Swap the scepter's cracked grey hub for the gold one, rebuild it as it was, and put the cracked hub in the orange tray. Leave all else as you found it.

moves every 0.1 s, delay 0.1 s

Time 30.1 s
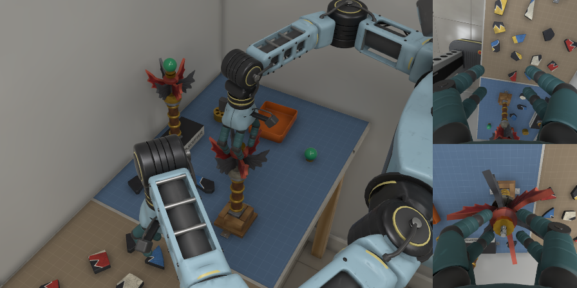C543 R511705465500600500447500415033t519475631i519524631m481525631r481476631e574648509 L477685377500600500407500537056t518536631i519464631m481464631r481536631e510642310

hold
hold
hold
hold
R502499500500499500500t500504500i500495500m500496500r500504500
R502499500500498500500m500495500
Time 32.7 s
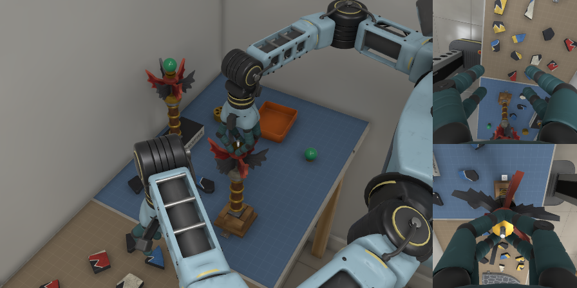C543 R511705465500600500591500459000t519496629i519504629m481507630r481488630e574649509 L477685378500600500407500537056t518536631i519464631m481464631r481536631e510642310

R502498500499420500500
R501498500499420500500
R501499500500420501500
R501499500500420501500
R502499500500420501500
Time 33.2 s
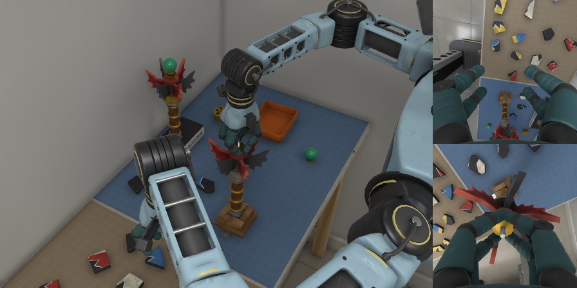C543 R511705465500600500572500569000t519496629i519504629m481507630r481488630e574649509 L477685378500600500407500537056t518536631i519464631m481464631r481536631e510642310

R502499500500419500500
R502499500500419500500
R502499501500420500500
R502499501500420500500
R502499501500420500500
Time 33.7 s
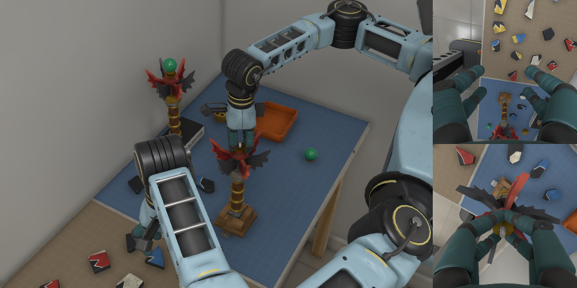C543 R511705465500600500483500599000t519496629i519503629m481507630r481488630e574649509 L477685378500600500407500537056t518536631i519464631m481464631r481536631e510642310

R502499500500420500500
R501498500500420500500
R501498500500420500500
R501499500499420500500
R502499500499420500500
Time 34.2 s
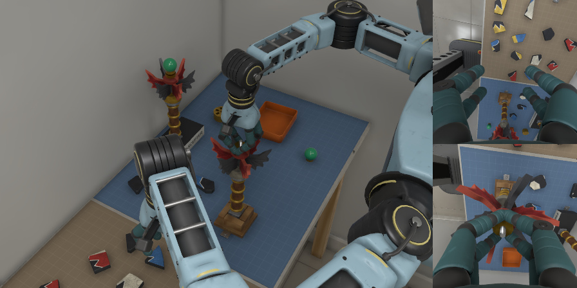C543 R511705465500600501405500531000t519496629i519503629m481507630r481488630e574649509 L477685378500600500407500537056t518536631i519464631m481464631r481536631e510642310

R502499501500424500500
R502498501500443500500
hold
hold
R501499500t499502499i500495497m500493497r500508497
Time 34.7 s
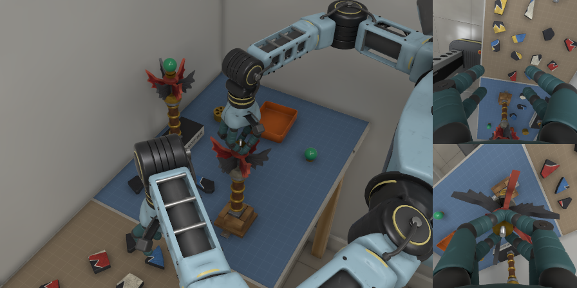C543 R511705465500600500411500454000t519496629i519504629m481507630r481488630e574650509 L477685378500600500407500537056t518536631i519464631m481464631r481536631e510642310

hold
hold
R502499500500501500500i500495498m500493497r500508497
R502499500500502500500t500499500i500499499m500497498r500505498
R502499500500504500500t500493501i500507501m500504500r500500499
R502499500500510500500t499489502i500512502m500508501r500497501
